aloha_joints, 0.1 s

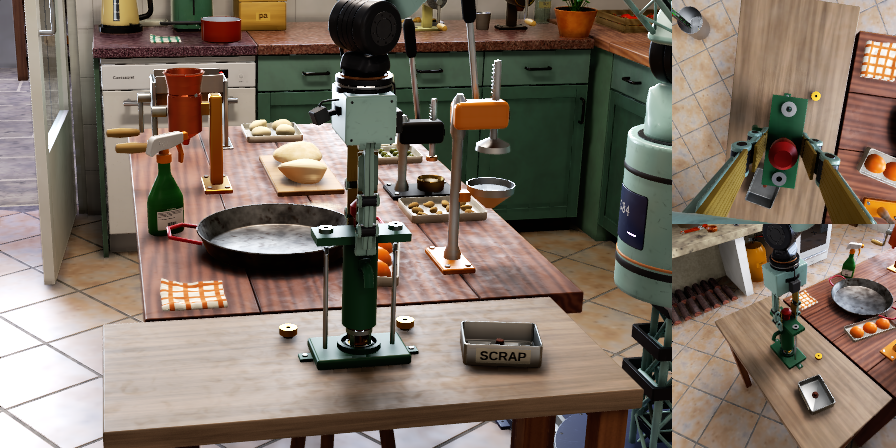R joints -29 48 82 0 50 28, 821 434 978, 0 0 -100, 1 -100 0, 57. Torso joints 160. Camera 1190 2127 1562, -18 -93 -31, -98 18 1
[-0.502, 0.843, 1.431, 0.001, 0.871, 0.492, 0.32, 0.160]

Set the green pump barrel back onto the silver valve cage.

[-0.501, 0.847, 1.439, 0.002, 0.856, 0.491, 0.24, 0.160]
